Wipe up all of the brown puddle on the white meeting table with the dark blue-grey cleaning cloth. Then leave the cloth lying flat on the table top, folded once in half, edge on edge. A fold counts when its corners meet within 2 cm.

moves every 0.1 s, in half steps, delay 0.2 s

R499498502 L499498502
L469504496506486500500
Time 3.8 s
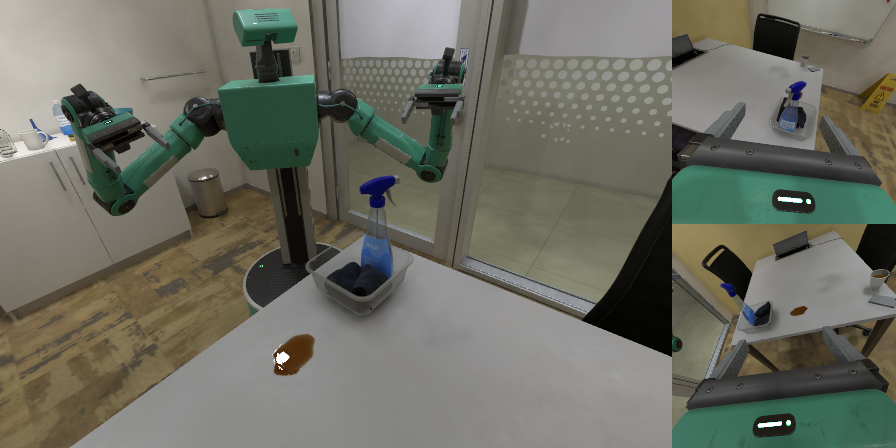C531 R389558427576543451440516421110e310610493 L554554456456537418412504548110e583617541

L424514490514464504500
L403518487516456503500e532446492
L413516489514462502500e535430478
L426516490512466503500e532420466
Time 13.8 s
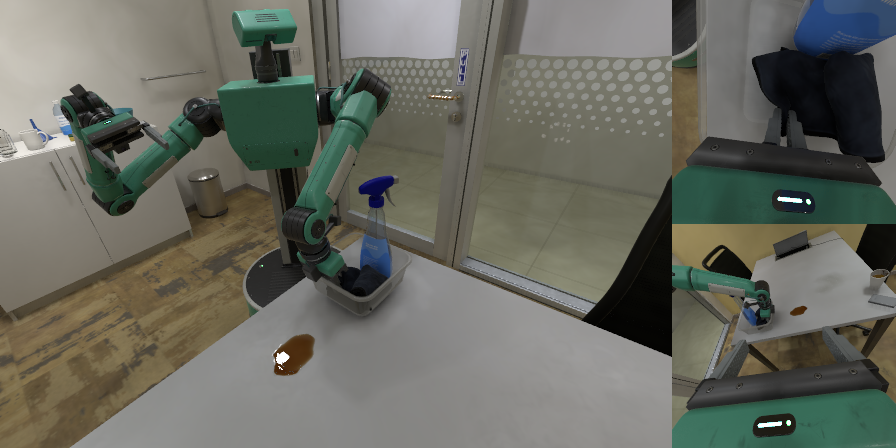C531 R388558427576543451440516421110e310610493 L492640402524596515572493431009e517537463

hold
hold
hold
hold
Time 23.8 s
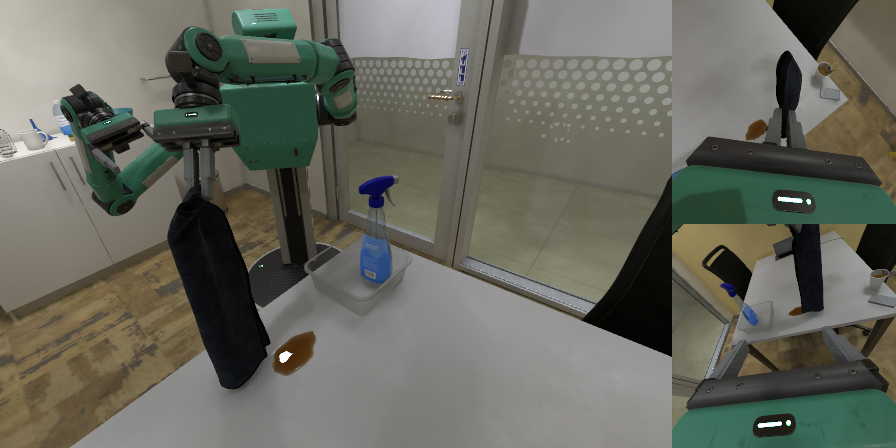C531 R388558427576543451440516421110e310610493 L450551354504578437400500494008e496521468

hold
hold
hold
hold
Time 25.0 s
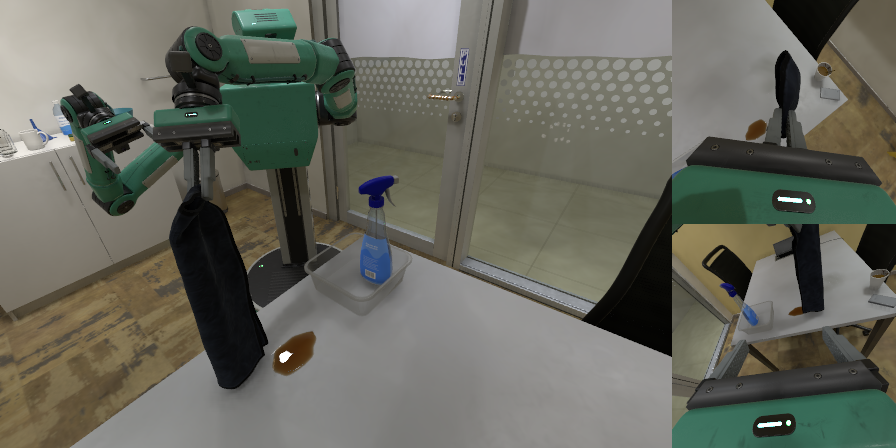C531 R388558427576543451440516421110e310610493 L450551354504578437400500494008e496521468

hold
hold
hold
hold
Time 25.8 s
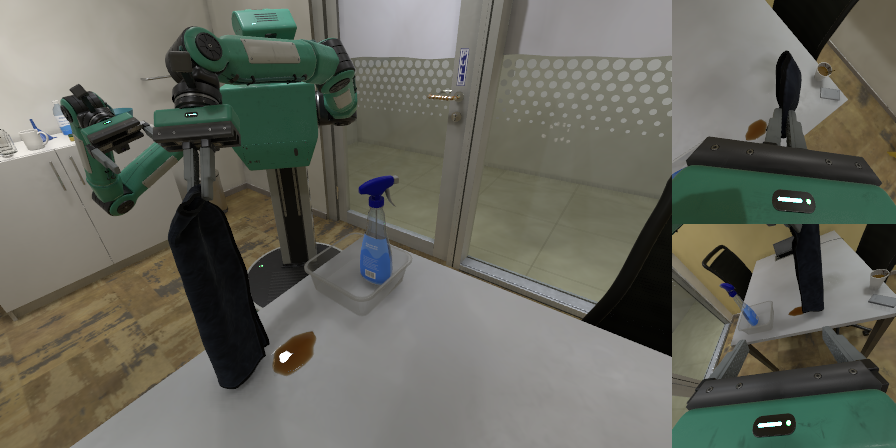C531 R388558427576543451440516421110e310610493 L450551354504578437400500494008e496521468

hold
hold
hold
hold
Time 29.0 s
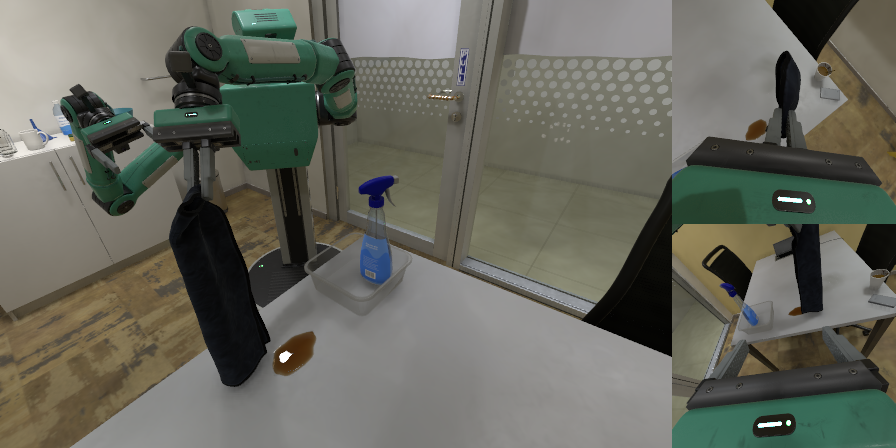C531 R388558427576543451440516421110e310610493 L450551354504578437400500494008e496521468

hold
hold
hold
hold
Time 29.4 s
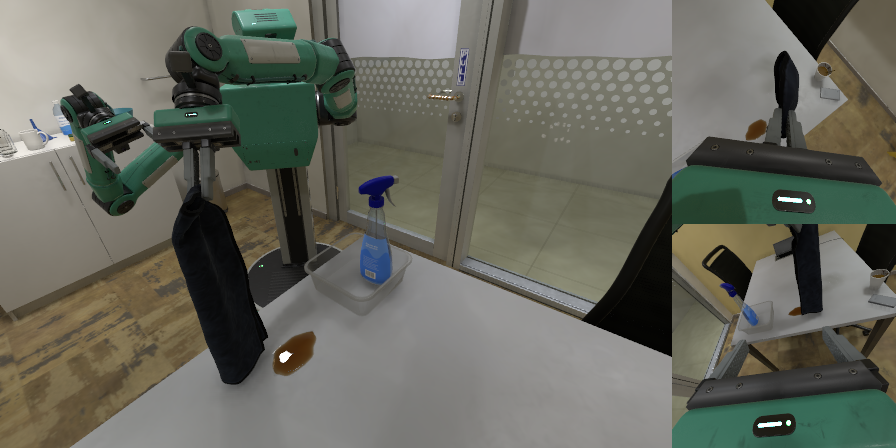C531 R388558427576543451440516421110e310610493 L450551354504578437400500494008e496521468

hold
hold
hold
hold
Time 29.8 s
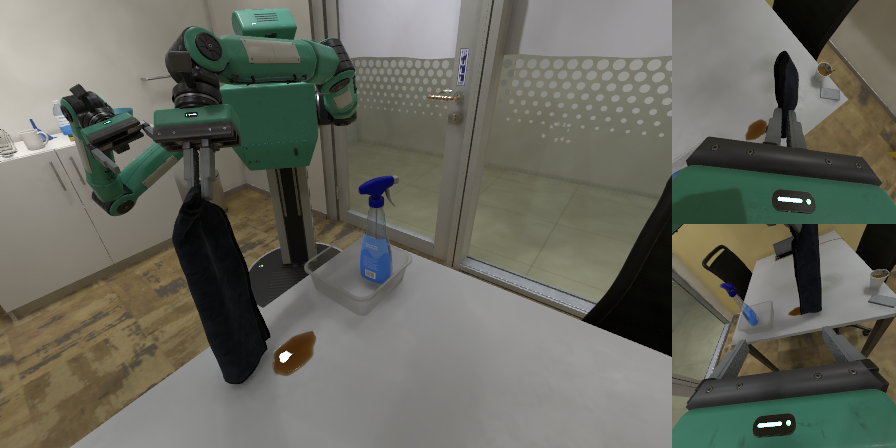C531 R388558427576543451440516421110e310610493 L450551354504578437400500494008e496521468

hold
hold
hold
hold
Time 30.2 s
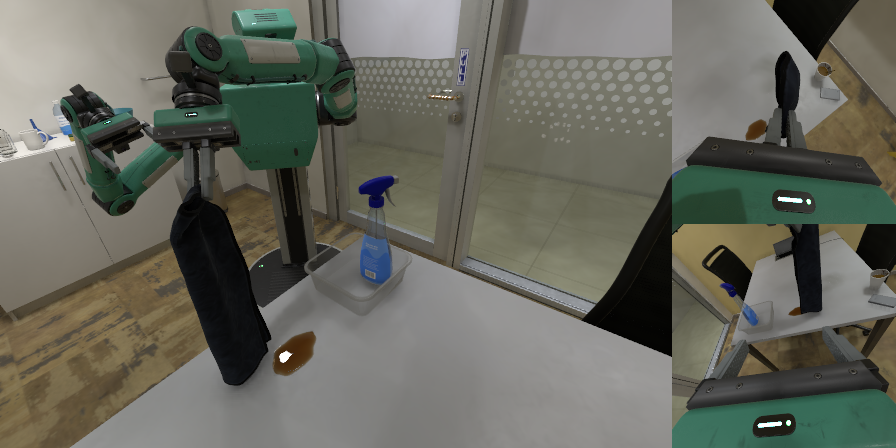C531 R388558427576543451440516421110e310610493 L450551354504578437400500494008e496521468

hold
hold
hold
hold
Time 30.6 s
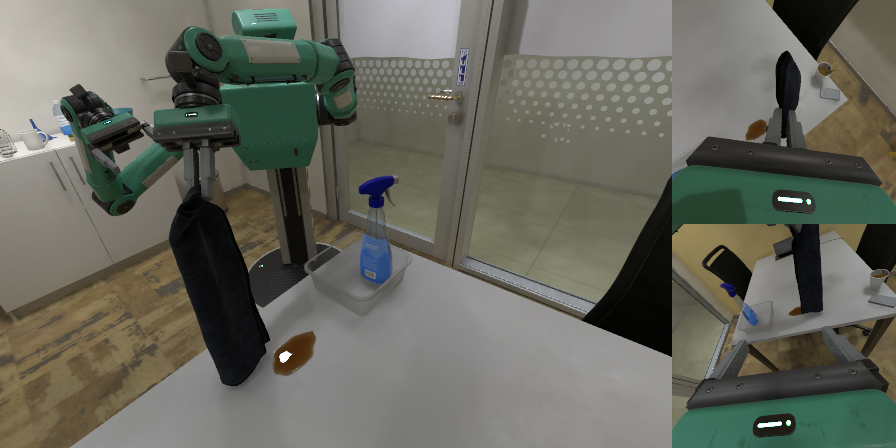C531 R388558427576543451440516421110e310610493 L450551354504578437400500494008e496521468

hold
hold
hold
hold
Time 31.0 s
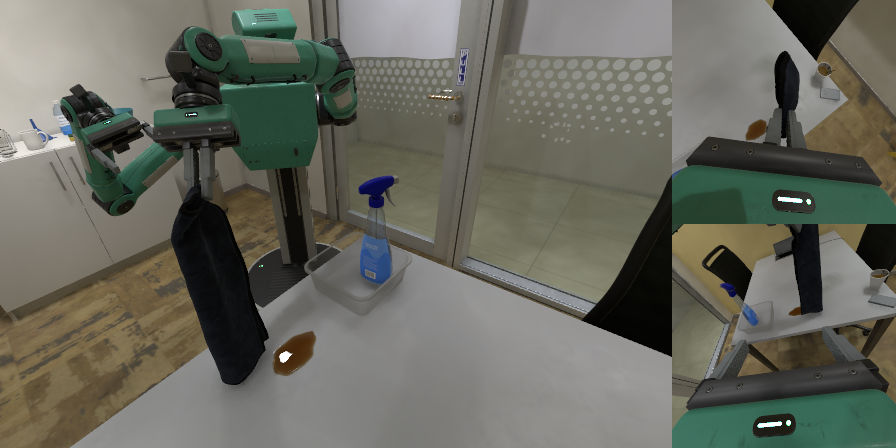C531 R388558427576543451440516421110e310610493 L450551354504578437400500494008e496521468

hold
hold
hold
L529526512504498502500
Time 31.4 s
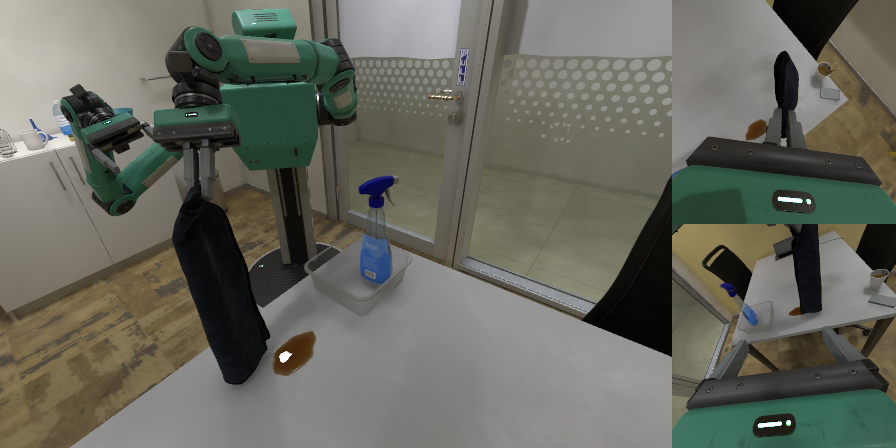C531 R388558427576543451440516421110e310610493 L450551354504578437400500494008e496521468

L559554520506494500500
L574566520508494501500
L569568521508496501500
L564574518508496501500
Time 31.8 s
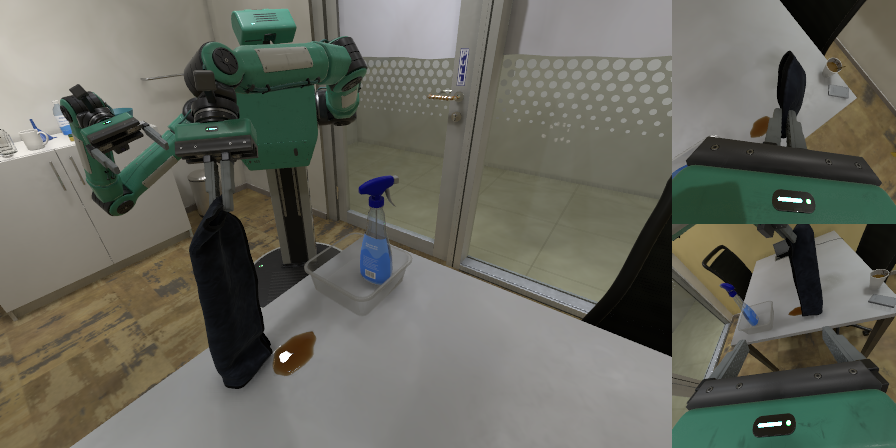C531 R388558427576543451440516421110e310610493 L459560357506580440400500491008e507521468

L558578516508494501500e544520499
L555582513506494500500
L552584511506494500500
L553588509506494502500
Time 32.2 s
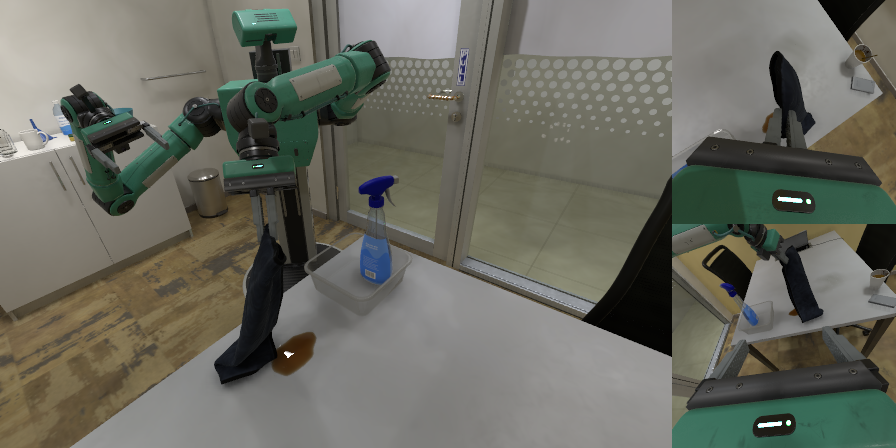C531 R388558427576543451440516421110e309610493 L472578359508583445401500487008e519524468

L551590508506496502500
L538592507506496500500
L524592506504494500500
L502590505
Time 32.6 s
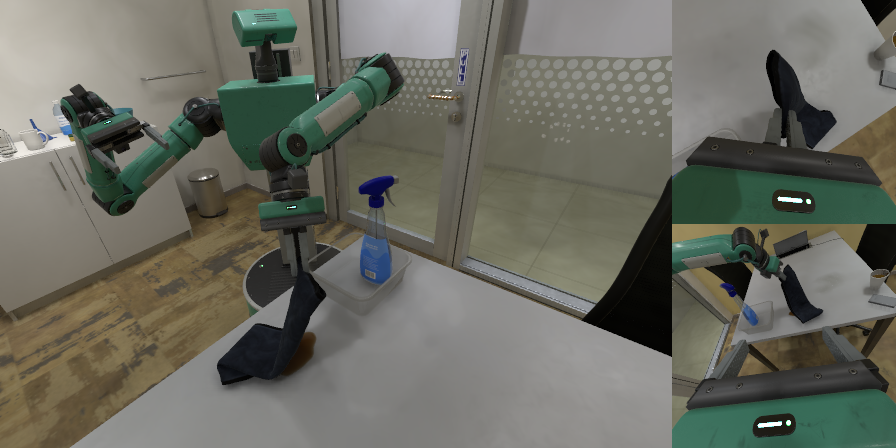C531 R388558427576543451440516421110e309610493 L482598361509586449401500483008e526532466

L485582505502500501500
L471578503
L467574501
L464574502500500500500e457544484
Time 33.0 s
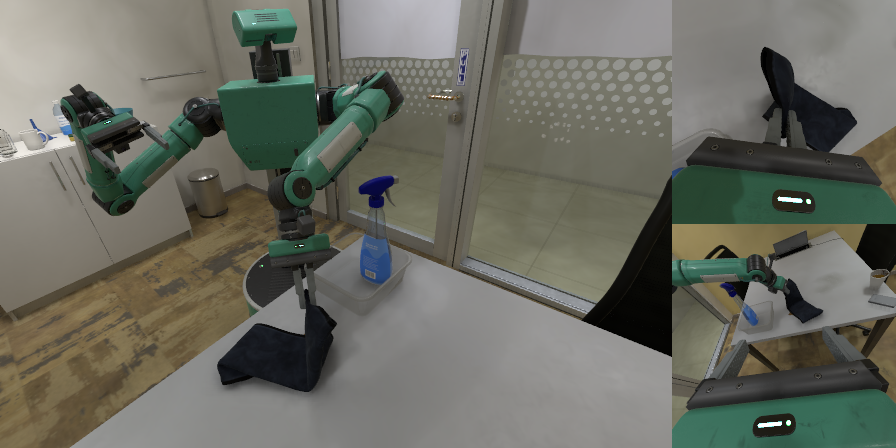C531 R388558427576543451440516421110e309610493 L479617361509586451402500482008e523542463

L466572503502500501500
L475558502
L488544502
L493534501
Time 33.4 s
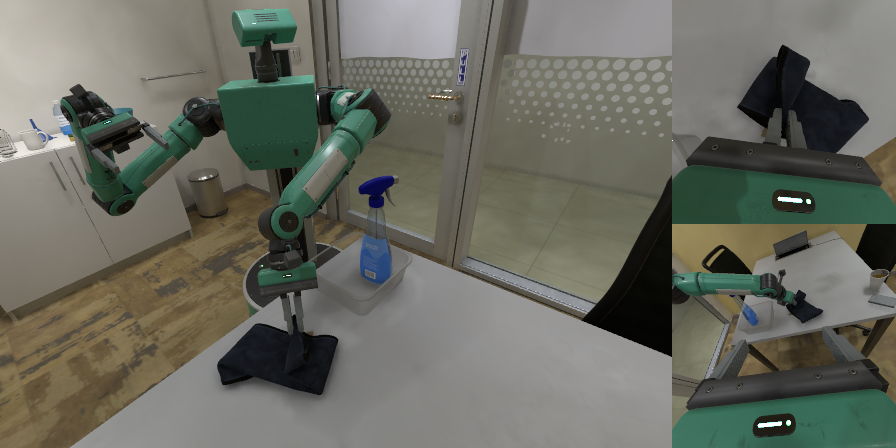C531 R388558427576543451440516421110e309610493 L472633361509587452402500482008e515550460

L497532503
L498520504e494526498
Le497520497
hold
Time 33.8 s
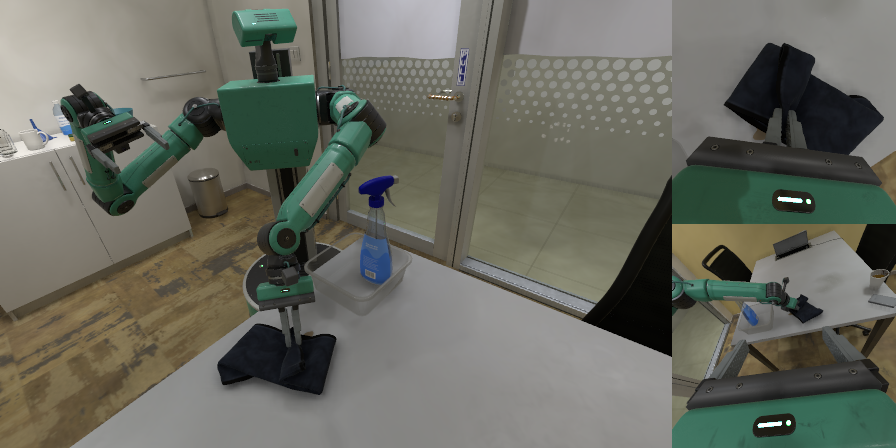C531 R388558427576543451440516421110e309610493 L471639361509587451402500482008e513555460

hold
L506500502500498500500
L523500512500494500500
L543500522502490501500
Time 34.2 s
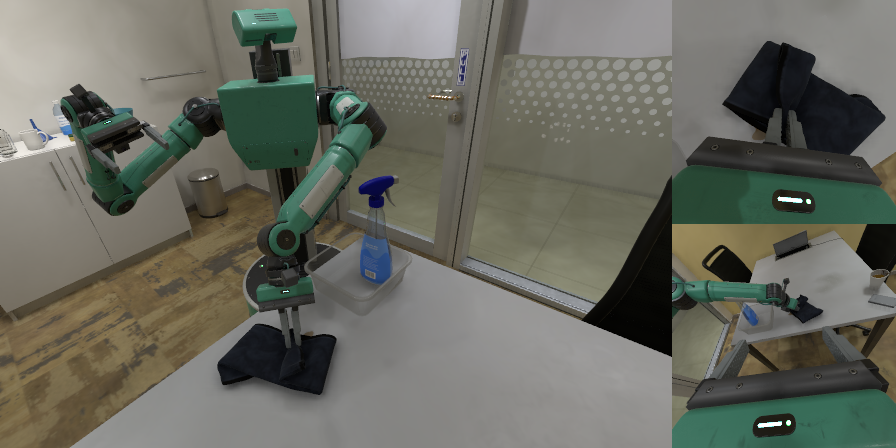C531 R388558427576543451440516421110e309610493 L471639361510587451402500481008e514556460

L545502537504488502500
L531502546504490502500
L497500538
L465502520500502500500
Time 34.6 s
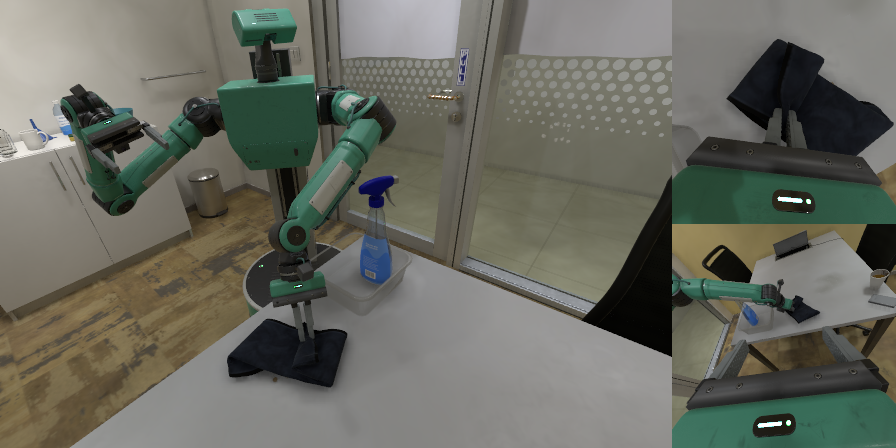C531 R388558427576543451440516421110e309610493 L479640367512588453403500474008e522551461

L447502497498506499500
L447502477496508498500
L452500465494510500500
L458500456494510500500
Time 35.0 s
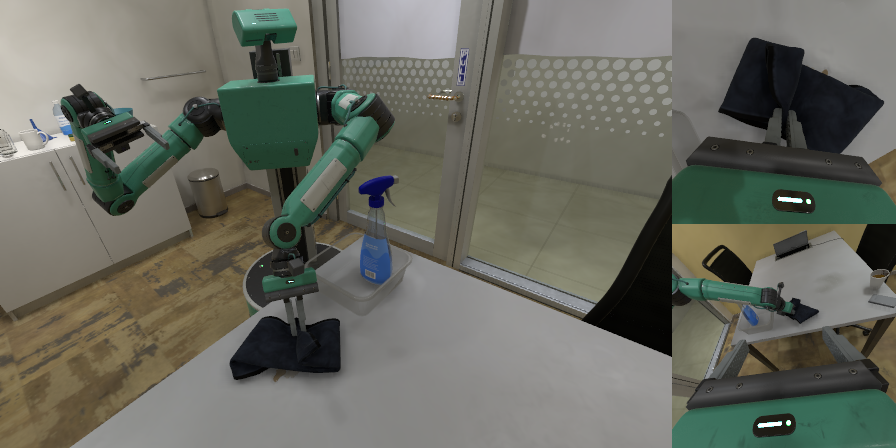C531 R388558427576543451440516421110e310610493 L470640367512587452403500477008e516553460

L470500448494510500500
L481502447494508500500
L508500456
L534500471
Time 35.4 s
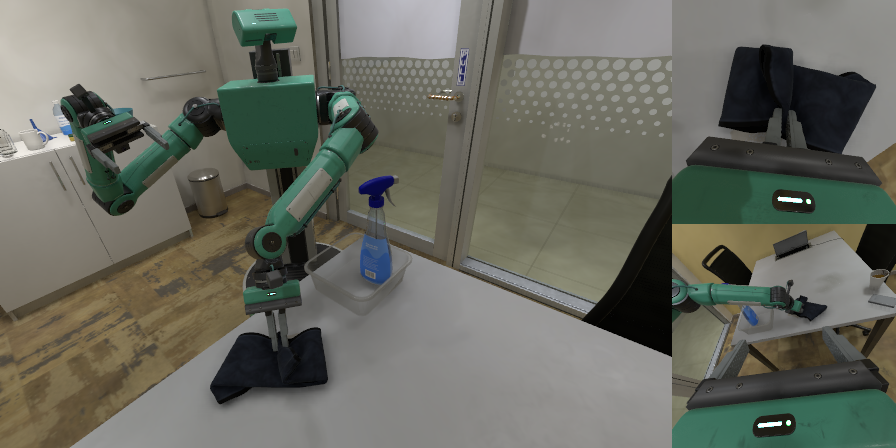C531 R388558427576543451440516421110e309610493 L464640357509585448401500483008e506560459

L552502496501496503500
L555502519504492502500
L552502535506492500500
L546502545506492500500
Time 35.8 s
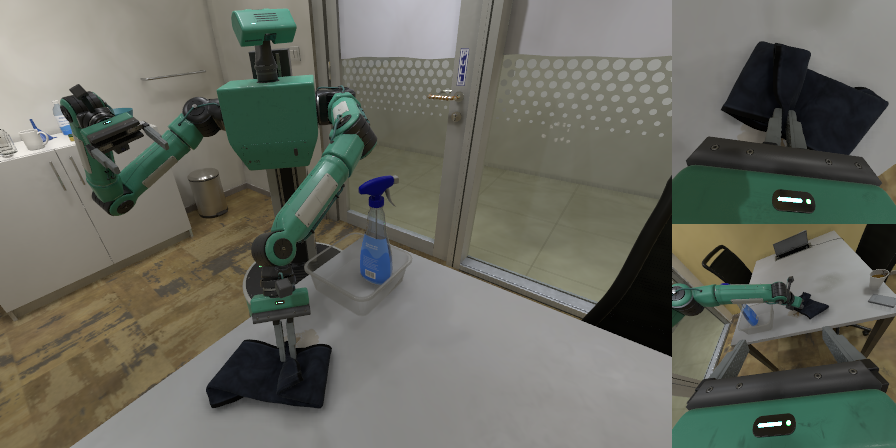C531 R388558427576543451440516421110e309610493 L472640355510585449402500481008e510561459

L536502554506490500500
L523504558508492501500
L500502552506494502500
L476504542502498501500
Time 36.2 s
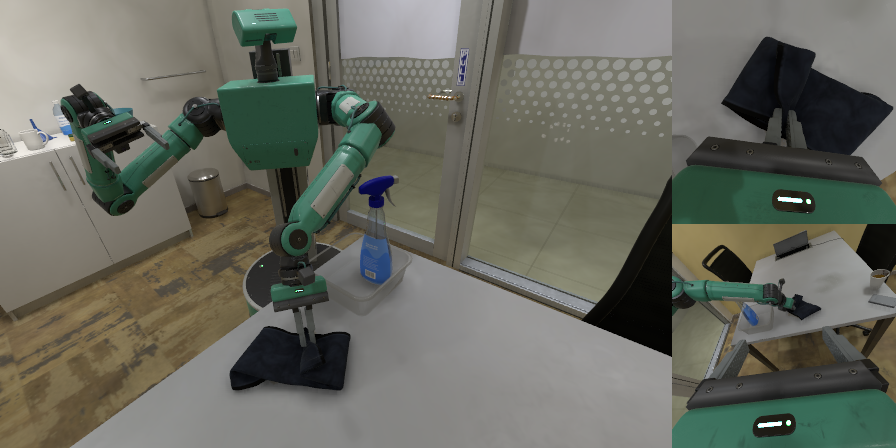C531 R388558427576543451441516421110e310610493 L479640365512587453403500475008e521554461

L455504518500502500500
L447504493498506499500
L447504471496510498500
L452502460494510500500
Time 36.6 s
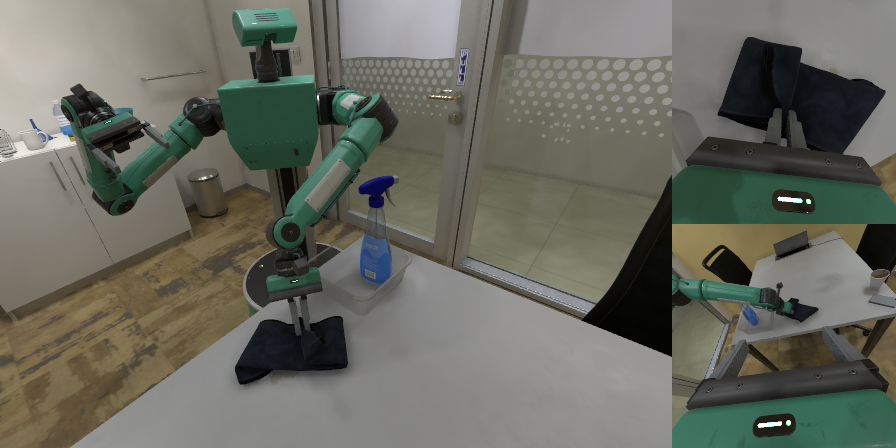C531 R388558427576543451440516421110e310610493 L472640368512587452403500475008e519553461

L462502451494510500500
L477502451494510500500
L506502461
R504498502 L532502476499500502500
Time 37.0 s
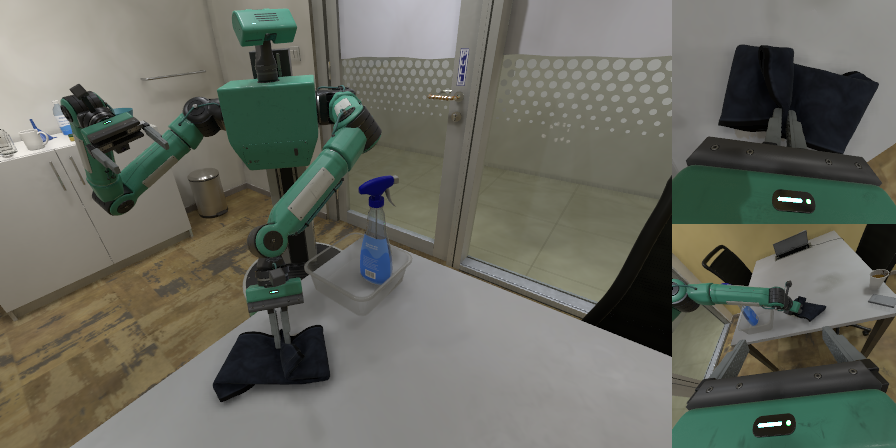C531 R388558427576543451440516421110e309610493 L465640359510585448402501482008e508559459

L548504505502494501500
L547502527504492502500
L530502526
hold
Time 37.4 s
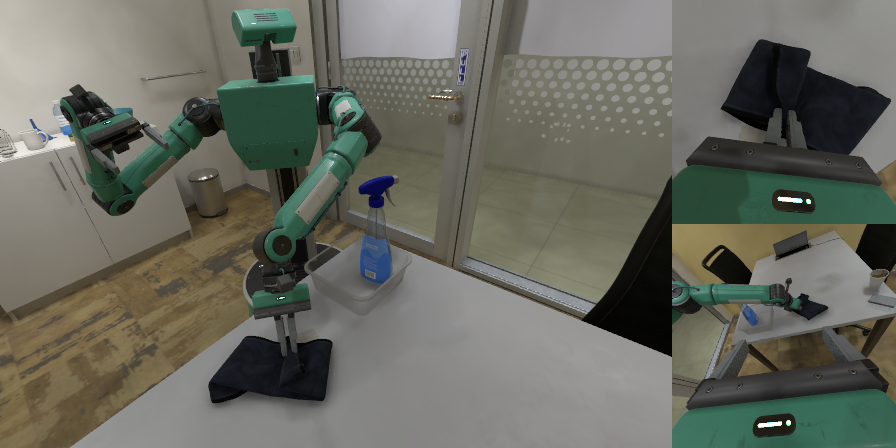C531 R388558427576543451440516421110e310610493 L472640358510586449402500480008e513559459

hold
hold
hold
hold
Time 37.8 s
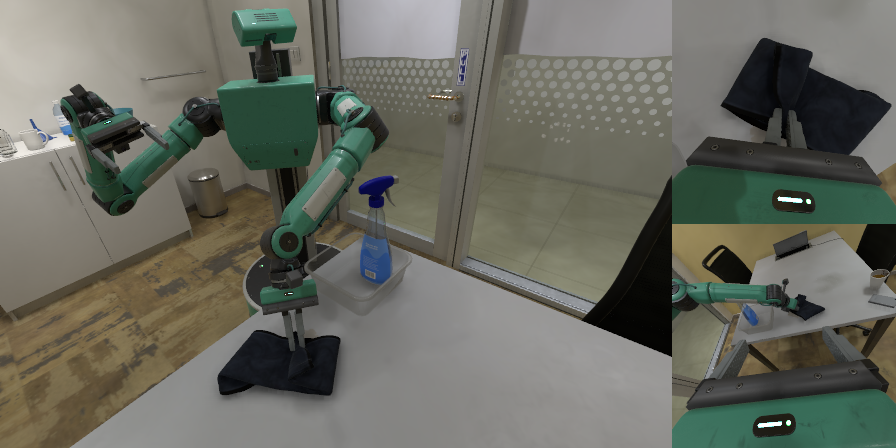C531 R388558427576543451441516421110e310610493 L473640360511586450402500479008e515558460

hold
L509504515506498500500
L520504535516496503500
L528504551520496504500
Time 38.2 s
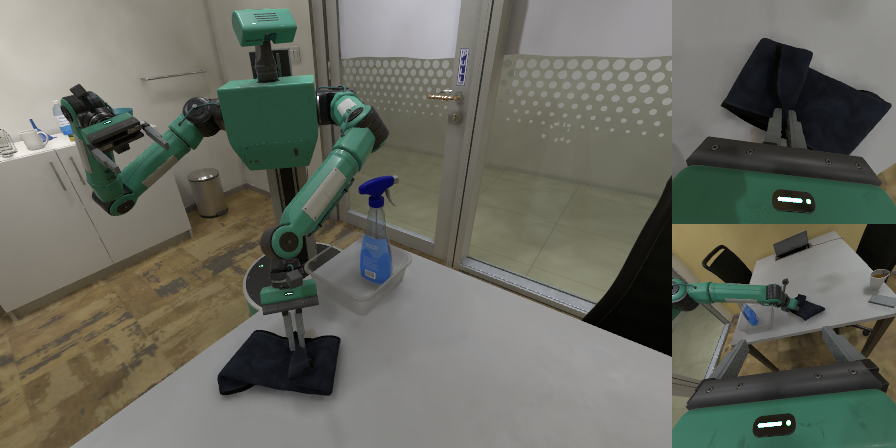C531 R388558427576543451440516421110e310610493 L474640360511586451402500479008e516558460

L529504556518494503500
L518504555514492504500
L501504555510494502500
L480504542504498500500
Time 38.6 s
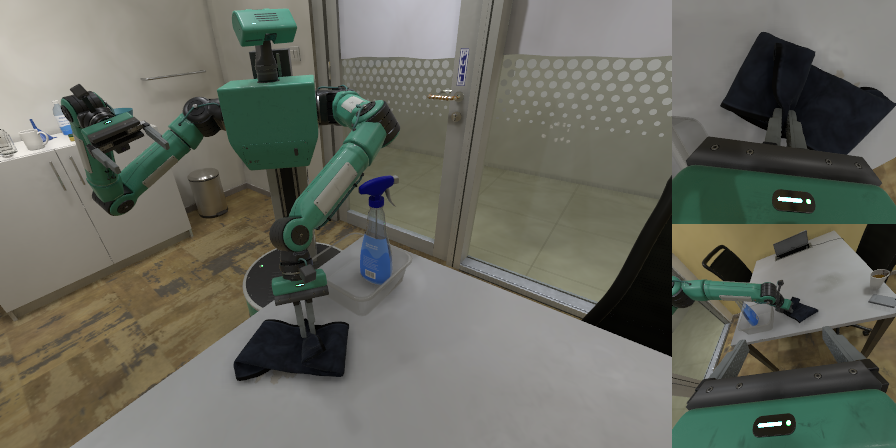C531 R388558427576543451440516421110e310610493 L478640371510592462403500474008e524554462

L460504518498502499500
L449504492494506500500
L449502472490508498500
L459502459488508497500
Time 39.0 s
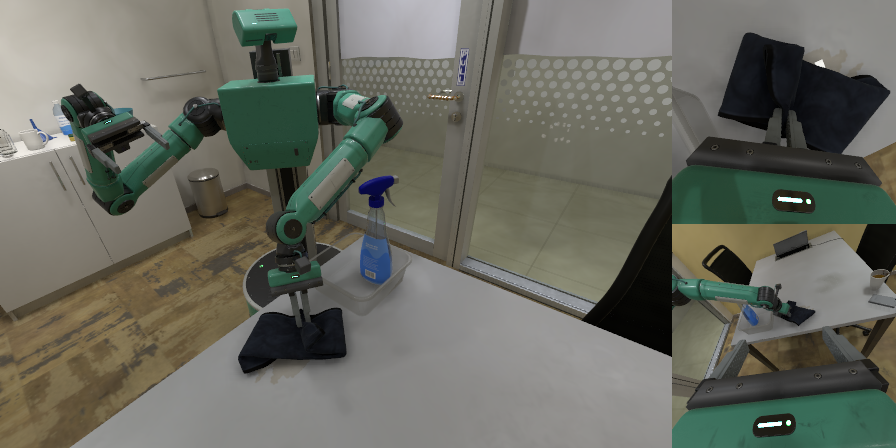C531 R388558427576543451440516421110e310610493 L472641375511591461403500475008e522553461

L471502451487508499500
L494502452491506501500
L519502460496504500500
L540504478500500500500
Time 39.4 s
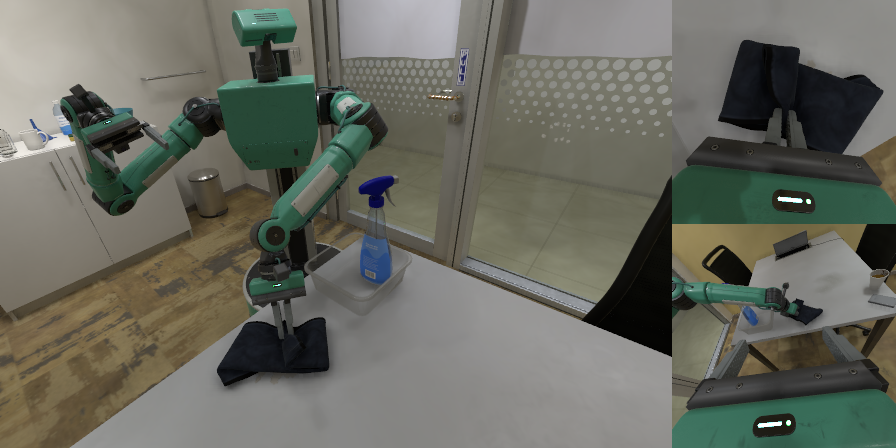C531 R388558427576543451440516421110e309610493 L466640365510588453402501480008e514557460

L551504502506496502500
L553502524510492502500
L546504541512492503500
L531504550512492503500
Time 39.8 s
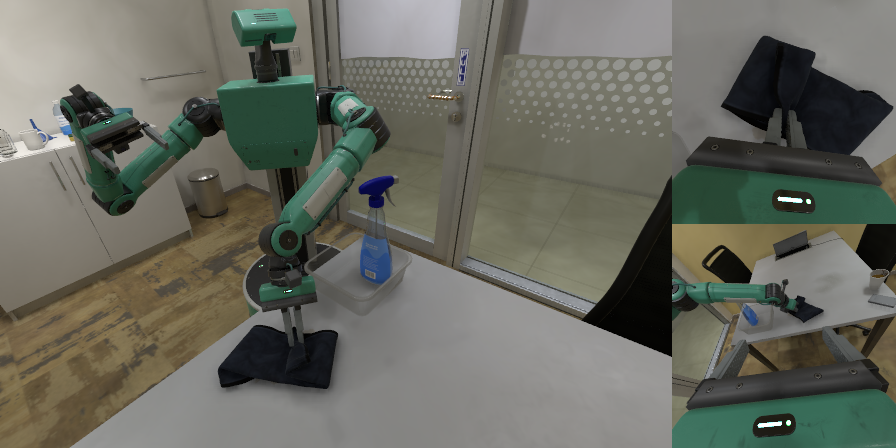C531 R388558427576543451440516421110e309610493 L475640364510590457403500478008e519558460

R501498503 L518504555512494503500
L495504548508496501500
L468504530503500499500
L454504507496504498500
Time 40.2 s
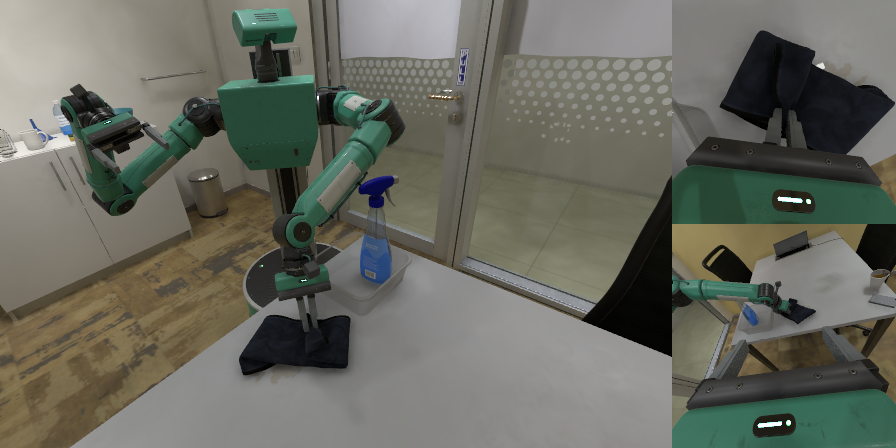C531 R388558427576543451441516421110e309610493 L478640374510592463404500473008e526554462

L452504480492508499500
L466504462490508498500
L486502455492506499500
L502502464494504500500
